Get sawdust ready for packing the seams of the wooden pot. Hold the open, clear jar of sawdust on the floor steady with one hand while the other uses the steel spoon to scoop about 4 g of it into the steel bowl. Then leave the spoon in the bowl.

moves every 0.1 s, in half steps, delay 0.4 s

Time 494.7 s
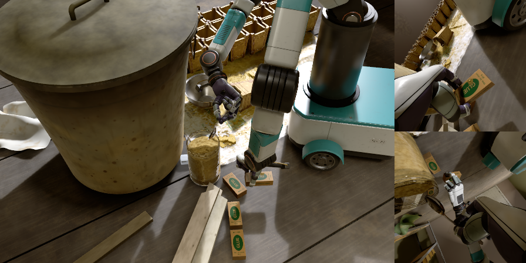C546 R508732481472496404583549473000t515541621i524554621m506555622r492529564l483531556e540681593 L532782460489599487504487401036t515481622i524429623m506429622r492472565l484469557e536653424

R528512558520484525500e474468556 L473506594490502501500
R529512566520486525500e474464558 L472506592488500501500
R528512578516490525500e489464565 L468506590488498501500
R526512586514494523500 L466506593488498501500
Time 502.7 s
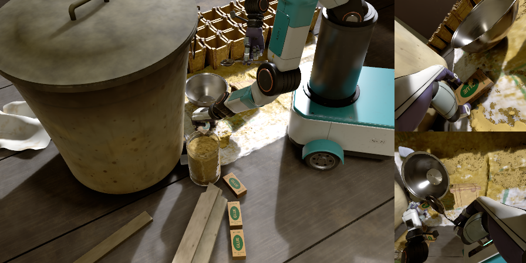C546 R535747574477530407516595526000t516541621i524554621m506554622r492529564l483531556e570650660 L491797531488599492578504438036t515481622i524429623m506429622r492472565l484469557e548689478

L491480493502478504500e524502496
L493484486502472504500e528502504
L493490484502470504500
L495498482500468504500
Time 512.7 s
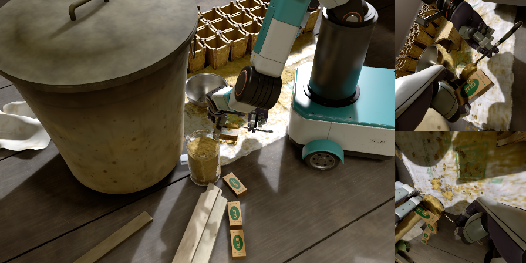C546 R538784519482506402497600507000t515541621i523554621m506555622r492529564l483531556e588690593 L507783516483596478483475405036t515481622i524429623m506429622r492472565l484469557e530674450

hold
hold
hold
hold
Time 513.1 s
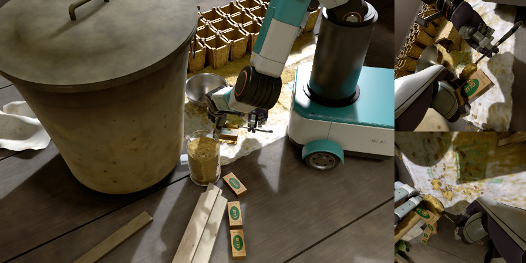C546 R538784519482506402497600507000t515541621i523554621m506555622r492529564l483531556e587690593 L506783516483596478483475405036t515481622i524429623m506429622r492472565l484469557e530674450

hold
hold
hold
hold
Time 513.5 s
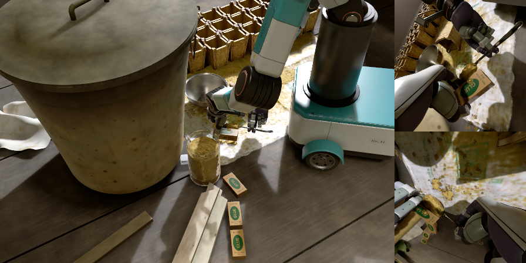C546 R538784519482506402497600507000t515541621i523554621m506555622r492529564l483531556e587690593 L506783516483596478483475405036t515481622i524429623m506429622r492472565l484469557e530674450

hold
hold
hold
hold
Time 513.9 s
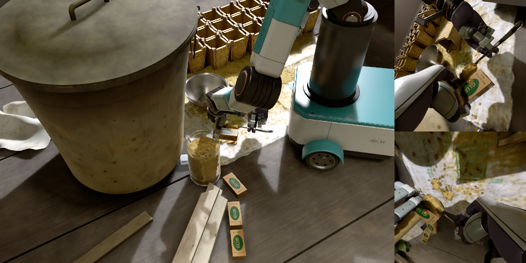C546 R538784519482506402497600507000t515541621i523554621m506555622r492529564l483531556e587690593 L506783516483596478483475405036t515481622i524429623m506429622r492472565l484469557e530674450

hold
L500498500
R500498500
hold
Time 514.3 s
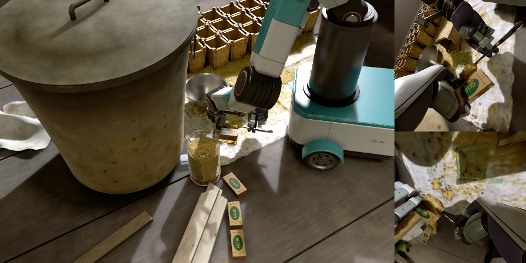C546 R537784519482506402497600507000t515541621i523554621m506555622r492529564l483531556e587690593 L506783516483596478483475405036t515481622i524429623m506429622r492472565l484469557e530674450

R498500502
hold
hold
hold
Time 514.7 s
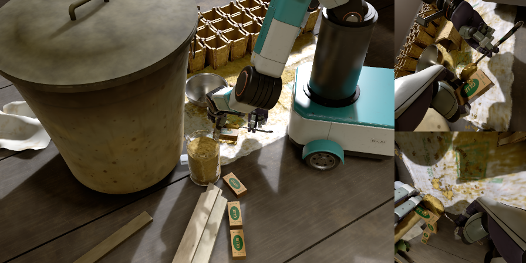C546 R538784519482506402497600507000t515541621i523554621m506555622r492529564l483531556e587690593 L506783515483596478483475405036t515481622i524429623m506429622r492472565l484469557e530674449

hold
hold
hold
hold
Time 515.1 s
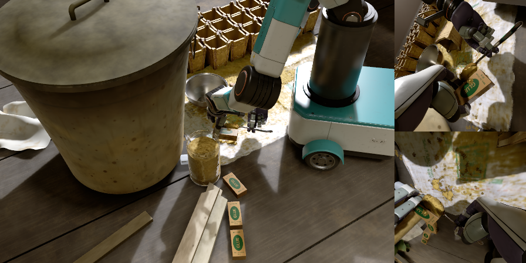C546 R537784519482506402497600507000t515541621i523554621m506555622r492529564l483531556e587690593 L506783516483596478483475405036t515481622i524429623m506429622r492472565l484469557e530674450

hold
hold
hold
hold
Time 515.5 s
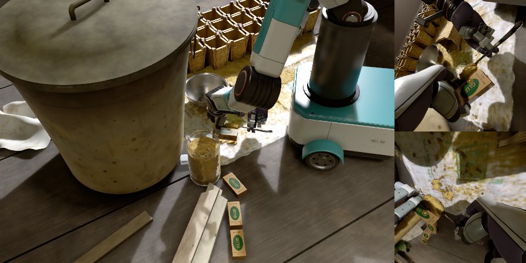C546 R537784519482506402497600507000t515541621i523554621m506555622r492529564l483531556e587690593 L506783516483596478483475405036t515481622i524429623m506429622r492472565l484469557e530674450

hold
hold
hold
hold
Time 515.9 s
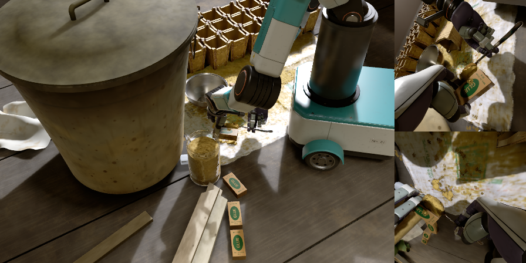C546 R537784519481506402497600507000t515541621i523554621m506555622r492529564l483531556e587690593 L506783516483596478482475405036t515481622i524429623m506429622r492472565l484469557e530674450

hold
hold
hold
hold
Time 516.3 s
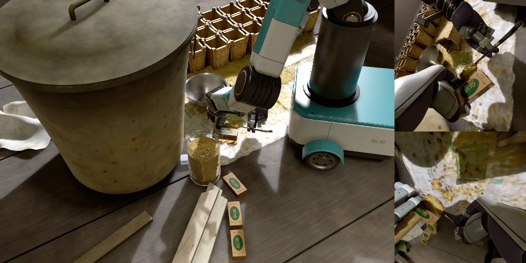C546 R537784519481506402497600507000t515541621i523554621m506555622r492529564l483531556e587690593 L506783516483596478483475405036t515481622i524429623m506429622r492472565l484469557e530674450

Rt501509496m500496498
hold
hold
hold
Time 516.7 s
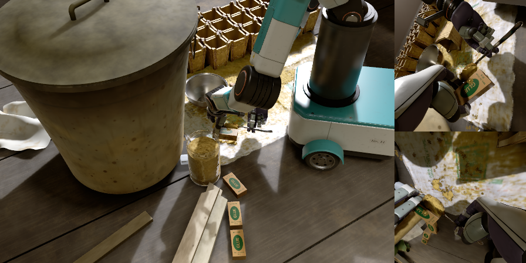C546 R537784519482506402497600507000t515541621i523554621m506555622r492529564l483531556e587690593 L506783516483596478483475405036t515481622i524429623m506429622r492472565l484469557e530674450

hold
hold
hold
hold
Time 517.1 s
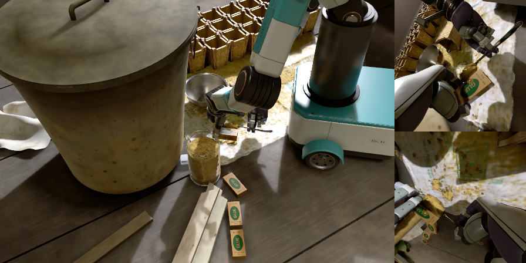C546 R537784519482506402497600507000t515541621i523554621m506555622r492529564l483531556e587690593 L506783516483596478483475405036t515481622i524429623m506429622r492472565l484469557e530674450

hold
hold
hold
hold
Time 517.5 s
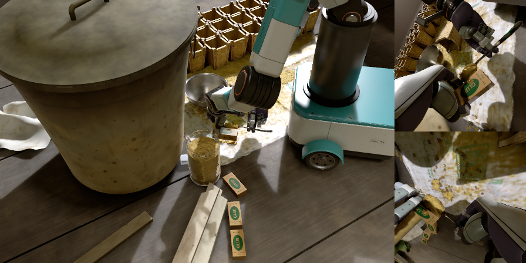C546 R537784519482506402497600507000t515541621i523554621m506555622r492529564l483531556e587690593 L506783516483596478483475405036t515481622i524429623m506429622r492472565l484469557e530674450

hold
hold
hold
hold
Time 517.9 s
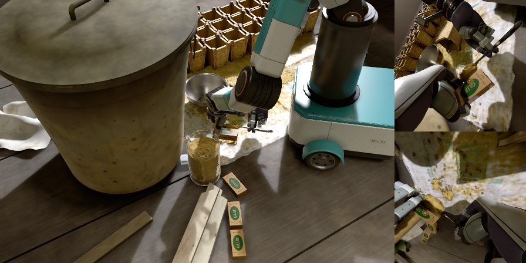C546 R537784519482506402497600507000t515541621i523554621m506555622r492529564l483531556e587690593 L506783516483596478483475405036t515481622i524429623m506429622r492472565l484469557e530674450

hold
hold
hold
L501502486494496502500
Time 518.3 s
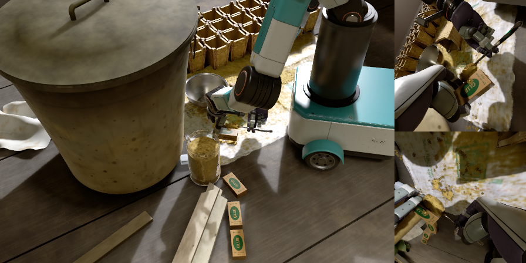C546 R537784519482506402497600507000t515541621i523554621m506555622r492529564l483531556e587690593 L506783516483596478483475405036t515481622i524429623m506429622r492472565l484469557e530674450

R502496500 L502504474488492503500
R502478504502502504500e514496531 L521506462490488501500
R501458510504504506500 L541506453496486500500
R496440502505504508500 L560504445504484502500
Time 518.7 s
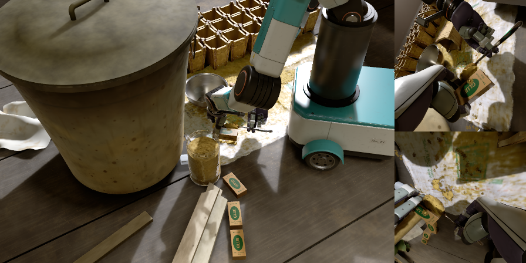C546 R537784519482506402497600507000t515541621i523554621m506555622r492529564l483531556e587690593 L506783515483596478483475405036t515481622i524429623m506429622r492472565l484469557e530674450

R487432487503504508500 L568504443510484501500
R476436470500502506500 L563502431512488499500
R469446458 L548496418512490499500
R464452452 L534494411512494501500
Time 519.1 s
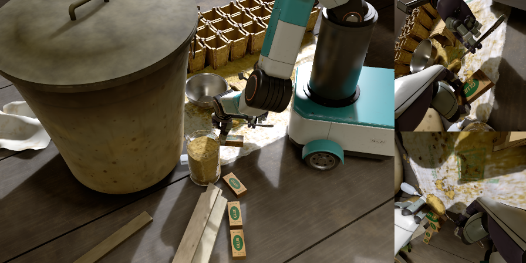C546 R537778520480508402494599509000t515541621i523554621m506554622r492529564l483531556e590689600 L512784506484594471492470405036t515481622i524429623m506429622r492472565l484469557e536674446

R464454450 L525494408510496501500
R466458448 L521492406508496499500
R468460446500502498500 L521492408508498499500
R470462444500500496500 L518494416508498499500
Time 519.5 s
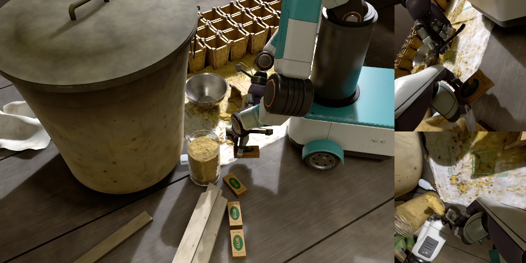C546 R532765513478508403491599510000t515541621i523554621m506554622r492529564l483531556e594688602 L525784490487597478501478402036t515481622i524429623m506429622r492472565l484469557e546668434

R474468442498500494500 L515494429508496499500
R479474437497500492500 L512496449506498500500
R483480437499500490500 L510496467
R485484437497500488500e469500456 L505498484
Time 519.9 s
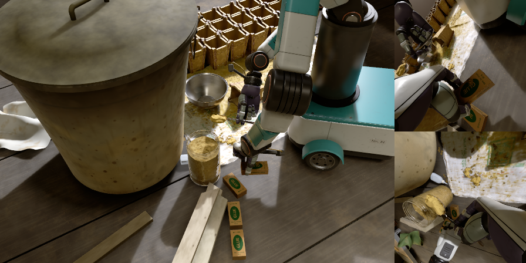C546 R525757503478508403491599510000t515541621i523554621m506554622r492529564l483531556e594689592 L529783473487598484503484401036t515481622i524429623m506429622r492472565l484469557e543658426

R487486437497500486500e454502473
R486486445495502482500e447502482
R485486459490504477500e447500488
R484488479488504471500e446502506
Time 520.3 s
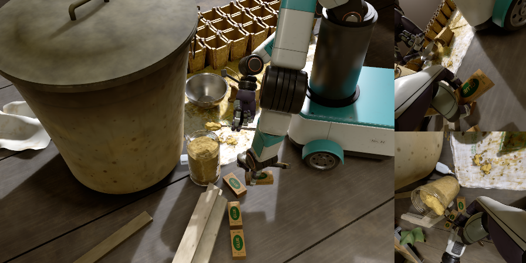C546 R520750488478508403499600509000t515541621i523554621m506554622r492529564l483531556e591690580 L532782460487598488505489401036t515481622i524429623m506429622r492472565l484469557e540653423

R486490495488506467500m500498500e445502522
R486490503486506467500e446500528
R486490503486506467500e450496524
R484490503486506467500e457496515
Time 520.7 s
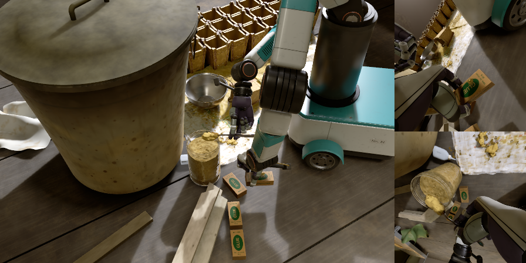C546 R517748477477506403515599503000t515541621i523554621m506554622r492529564l483531556e580690576 L532782460487598488505488401036t515481622i524429623m506429622r492472565l484469557e540653423

R484490503486506469500t501509497m500496498e461496511
R486490503486508469500e465494509
R486490501486508467500e466494506
R484488501486506467500e470494502
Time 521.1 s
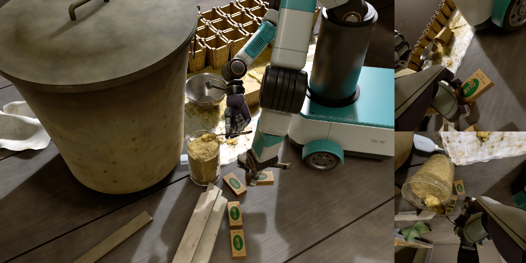C546 R513746477473502404539592491000t515541621i523554621m506555623r492529564l483531556e569690581 L532782460487598488504488401036t515481622i524429623m506429622r492472565l484469557e540653423

R486490503486506467500e468494502
R486488503486506467500e466490504
R486488501486506467500e466490502 L500498500
R484488501486508469500e468490500
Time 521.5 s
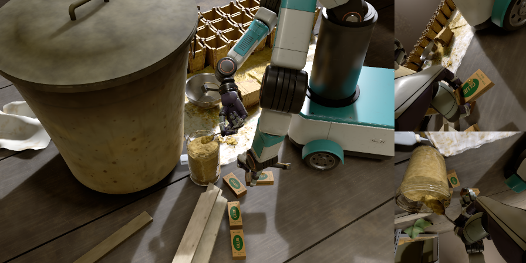C546 R510744478468499405560577479000t515541621i523554621m506555622r492529564l483531556e561689582 L532782460487598488504488401036t515481622i524429623m506429622r492472565l484469557e540653423

R484490503486508469500e472490500
R486490503486508467500e474490496
R486488503486506467500e474490496
R486488503486506471500e477492494
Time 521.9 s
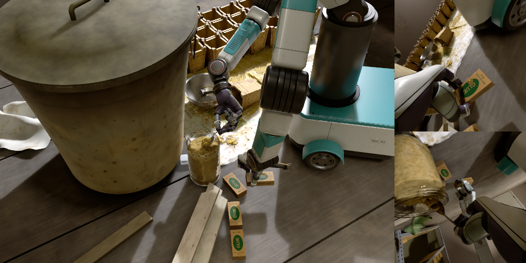C546 R507741478463498407576557468000t515541621i523553621m506555622r492529564l483531556e554687583 L532782460487598488505488401036t515481622i524429623m506429622r492472565l484469557e540653423

R488492501488506475500e483494491
R492492501491504481500e487494493
R496494498493502488500e492496495
L500500500
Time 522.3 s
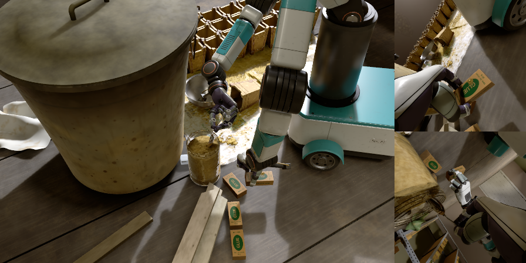C546 R503739479457498410585533459000t515541621i523553621m506555623r492529564l483531556e548685583 L532782460487598488504488401036t515481622i524429623m506429622r492472565l484469557e540653423

R500500500500500498500
hold
hold
R500498500
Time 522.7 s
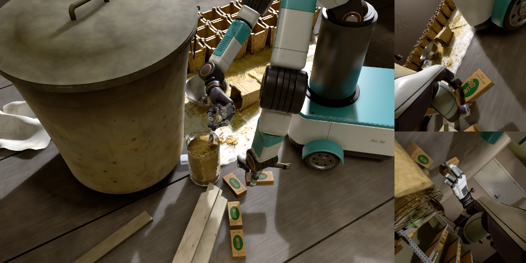C546 R501738479454498411587520455000t515541621i523553621m506555623r492529564l483531556e545684581 L532782460487598488504488401036t515481622i524429623m506429622r492472565l484469557e540653423

R500498500500500502500
R504494502502496506500
R510490503505492512500t502510496
R514486503505488520500e488494527
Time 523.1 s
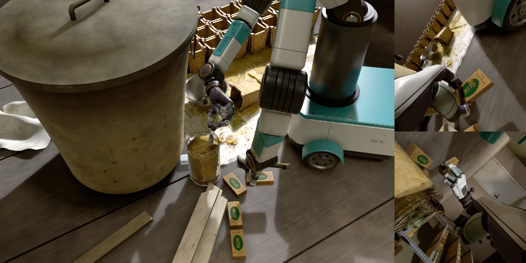C546 R501738479454498411587519455000t515541621i523553621m506555623r492529564l483531556e544684581 L532782460487598488504488401036t515481622i524429623m506429622r492472565l484469557e540653423

R516482503506486526500
R518480503508484527500
R518480505510482527500
R521482513510482527500
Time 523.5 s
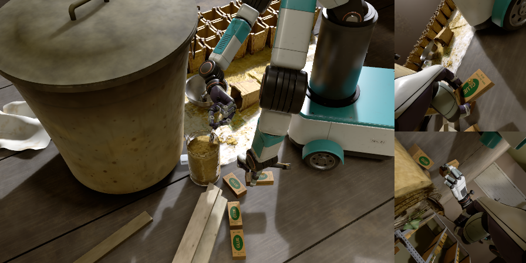C546 R503736479458497409587526458000t515541621i523553621m506555623r492529564l483531556e545684583 L532782460487598488504488401036t515481622i524429623m506429622r492472565l484469557e540653423

R522488523512482527500
R525498534516484527500
R527508546518484525500
R528512552518484523500i500496499e474474556
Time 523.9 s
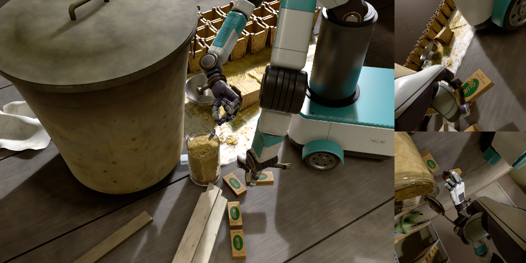C546 R507732480470496405584546472000t515541621i523553621m506555623r492529564l483531556e541682590 L532782460487598488505488401036t515481622i524429623m506429622r492472565l484469557e540653423

R528510554518484525500
R528510558520484525500
R529512566520486525500
R528512578516490525500
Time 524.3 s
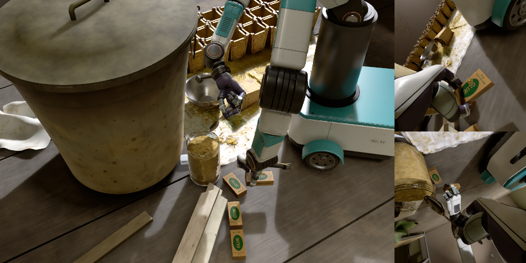C546 R513733489482503402576565489000t515541621i523553621m506555623r492529564l483531556e536678601 L532782460487598488504488401036t515481622i524429623m506429622r492472565l484469557e540653423

R526512586514494523500
R525514590512498521500e511468571
R523512593509500519500e521470573
R521512593507500520500e533474572
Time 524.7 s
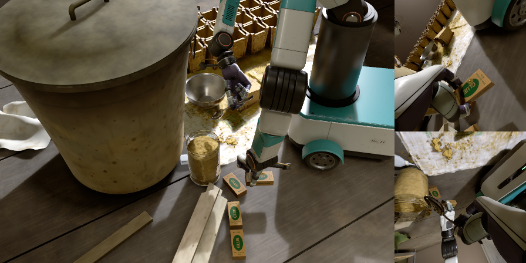C546 R519736503491515402562578506000t515541621i524553621m506555623r492529564l483531556e531671614 L532782460487598488504488401036t515481622i524429623m506429622r492472565l484469557e540653423

R521512593507502520500e555484570
R521512593507502520500e583494570
R523512593507502518500e597496565 L498498504
R520514593507502518500e584484558 L493500519498500500500
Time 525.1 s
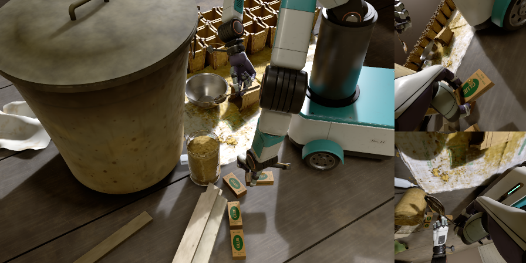C546 R525739523489522403548586514000t515541621i524553621m506555623r492529564l483531556e534664630 L532782460487598488504488401036t515481622i524429623m506429622r492472565l484469557e540653423

R521512595507502520500e566472554 L487504541496500500500
R521512595507502520500e556464550 L480506564494500500500
R521514593509502519500e551464543 L476506580490500501500
R518512583507502518500e545466535 L472506588488502499500
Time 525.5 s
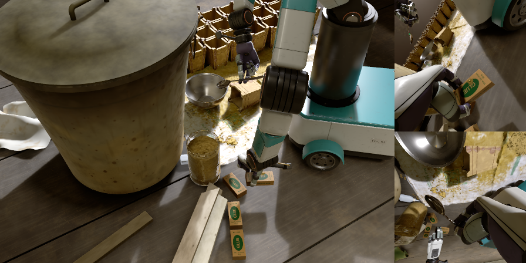C546 R529742543485525404536591519000t515541621i524553621m506555623r492529564l483531556e550662645 L532782461487598488505488401036t515481622i524429623m506429622r492472565l484469557e540653423

R517510569505502516500e536472528 L472506592490502499500
R512506549505502512500 L470506592490500501500
R508502531504500506500 L472508592488498501500
R503502516 L468510590490490501500
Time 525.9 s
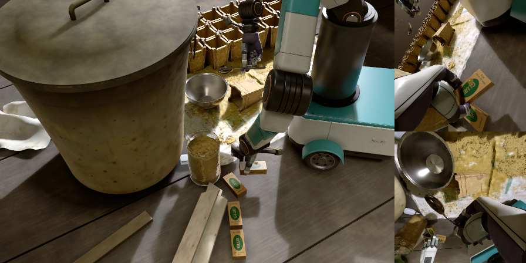C546 R533746564480529406522594524000t515541621i524553621m506555623r492529564l483531556e563655656 L527783476487598482504482402036t515481622i524429623m506429622r492472565l484469557e543658426

R500502504500500502500 L468510586490482499500e511552567
L473510568492474499500
R500498500 L475510550496468500500
L488512533498466502500
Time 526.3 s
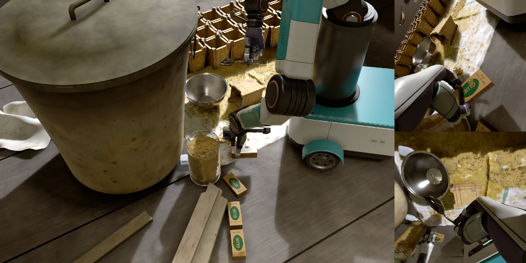C546 R536747574477530407516595527000t515541621i524554621m506555623r492529564l483531556e569650660 L521785496488596474505474404036t515481622i524429623m506429622r492472565l484469557e548670436

L495510520500466502500
R500500500 L505508510502466504500
R500500500 L510508501504466506500
L518508499506466506500
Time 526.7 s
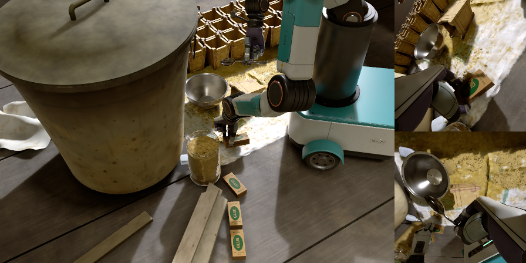C546 R536747574477530407515595527000t515541621i524554621m506555623r492529564l483531556e569650660 L515788509495594467525469408036t515481622i524429623m506429622r492472565l484469557e552679449

L518508499506466506500
L518508497504468506500
L518508497504468506500
Rt503510496m499495498 L520508497506466506500
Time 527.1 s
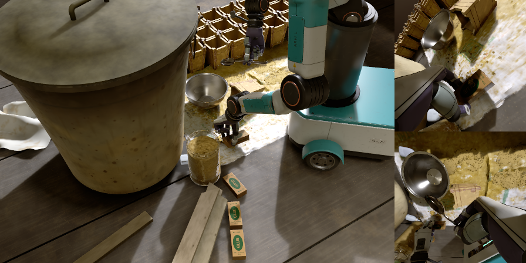C546 R536747574477530407515595527000t515541621i524554621m506555623r492529564l483531556e569650660 L517790511501595469549472417036t515481622i524429623m506429622r492472565l484469557e562683456

L518508499506466506500
L516508499504470506500
L514506497502474504500
Rm500497498 L512504497502482504500
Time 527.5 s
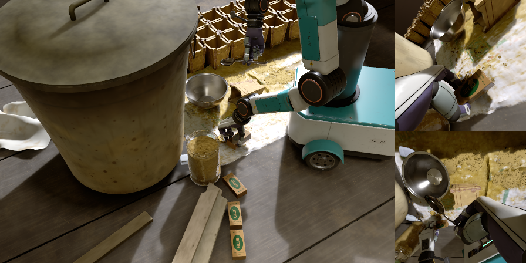C546 R536747574477530407515595527000t515541621i524554621m506555623r492529564l483531556e569650660 L521792511505596474569478431036t515481622i524429623m506429622r492472565l484469557e575684463

L508502499502488502500
L504500500
hold
hold
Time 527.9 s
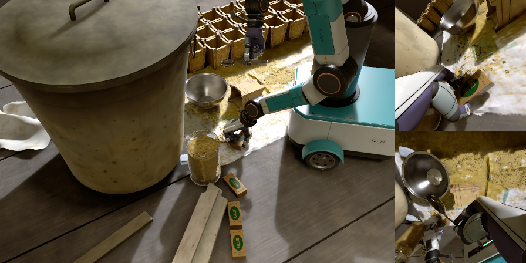C546 R536747574477530407515595527000t516541621i524554621m505554622r492529564l483531556e569650660 L524794510507597479582482446036t515481622i524429623m506429622r492472565l484469557e586684473

hold
hold
L502508500
L502516500
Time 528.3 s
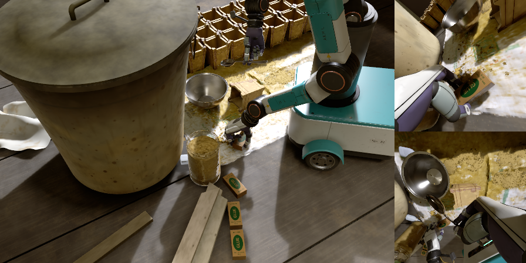C546 R536747574477530407515595527000t516541621i524554621m506554622r492529564l483531556e569650660 L525794510508598480585483451036t515481622i524429623m506429622r492472565l484469557e588684475

L500516500500500502500
Rt501510496i498495498 L500512500
L502506500
L500502500
